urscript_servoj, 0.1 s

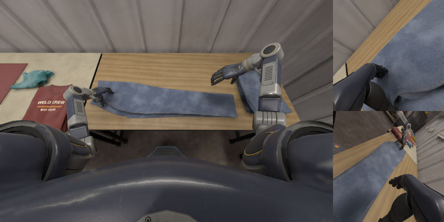R joints 49 53 -41 59 70 -102 -101, 521 -339 993, 15 0 -99, -3 100 -1, 96, tips 15 -12 123, 21 106 124, 4 106 126, -13 107 122, -28 104 102. L joints 64 31 -43 61 49 -63 -55, 498 426 841, -3 1 -100, -94 34 4, 96, tips 15 12 123, 21 -108 123, 4 -106 125, -12 -107 122, -27 -103 103. Torso joints 699. Base. Head 0 66. Camera 93 -1 1537, 41 0 -91, 0 -100 0
servoj([0.8497, 0.9206, -0.7138, 1.0218, 1.2290, -1.7753, -1.7605]) # right
rq_move(0) # right
set_thumb([0.015, -0.012, 0.123]) # right
set_index([0.021, 0.106, 0.124]) # right
set_middle([0.004, 0.106, 0.126]) # right
set_ring([-0.013, 0.107, 0.122]) # right
set_little([-0.028, 0.104, 0.102]) # right
servoj([1.1173, 0.5461, -0.7461, 1.0730, 0.8512, -1.1049, -0.9589]) # left
rq_move(0) # left
set_thumb([0.015, 0.012, 0.123]) # left
set_index([0.021, -0.108, 0.123]) # left
set_middle([0.004, -0.106, 0.125]) # left
set_ring([-0.012, -0.107, 0.122]) # left
set_little([-0.027, -0.103, 0.103]) # left
set_torso([0.699])
set_base([0.000, 0.000, 0.0000])
set_head([0.0015, 1.1499])

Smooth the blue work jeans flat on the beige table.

servoj([0.8504, 0.9203, -0.7137, 1.0230, 1.2291, -1.7759, -1.7602]) # right
set_thumb([0.016, -0.012, 0.123]) # right
set_index([0.021, 0.105, 0.124]) # right
servoj([1.1318, 0.5431, -0.7444, 1.1226, 0.8364, -1.1438, -0.9340]) # left
rq_move(41) # left
set_thumb([0.015, 0.000, 0.125]) # left
set_index([0.021, -0.090, 0.125]) # left
set_middle([0.004, -0.093, 0.125]) # left
set_ring([-0.013, -0.095, 0.122]) # left
set_little([-0.027, -0.093, 0.108]) # left
set_base([0.000, 0.000, 0.0002])
